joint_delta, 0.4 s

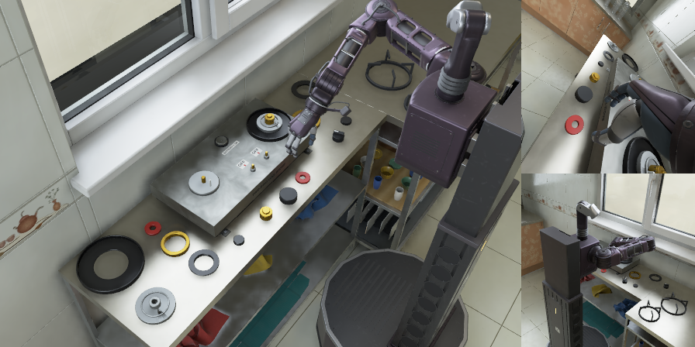R joints 98 21 -110 119 70 -36 29, 375 99 113, -1 2 -100, 21 98 2, 55, tips 12 5 104, 20 73 105, 5 73 105, -8 34 55, -18 33 50. Torso joints 618. Base. Camera -221 1053 1232, 42 -53 -74, -79 -62 0

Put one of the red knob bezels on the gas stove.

R378468451450342522528501t500500500i500501500m500501500r500500500l501500499
